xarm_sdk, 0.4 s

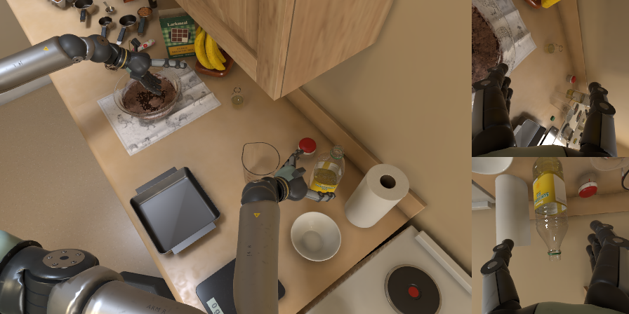R 473 -682 228, 60 -57 -56, 70 72 2, 125, tips 0 -72 145, 23 70 146, 0 70 147, -23 71 147. L 760 -196 237, 30 -68 -67, 5 -69 72, 126, tips 0 76 145, 23 -74 147, 0 -74 147, -23 -74 147. Camera 40 -561 1044, 49 10 -87, 17 -98 -2
right.set_servo_cartesian([473.1, -682.5, 227.5, 178.3, 55.8, 134.3])
right.set_gripper_position(843)
right.move_thumb(0.0, -72.4, 144.6)
right.move_index(23.0, 70.4, 146.4)
right.move_middle(0.0, 70.4, 146.8)
right.move_ring(-23.0, 70.9, 146.7)
left.set_servo_cartesian([760.4, -195.7, 237.2, 133.0, -9.7, 14.6])
left.set_gripper_position(850)
left.move_thumb(0.0, 75.7, 144.9)
left.move_index(23.0, -74.1, 146.5)
left.move_middle(0.0, -74.1, 146.5)
left.move_ring(-23.0, -74.1, 146.5)

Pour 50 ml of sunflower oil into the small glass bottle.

finish()
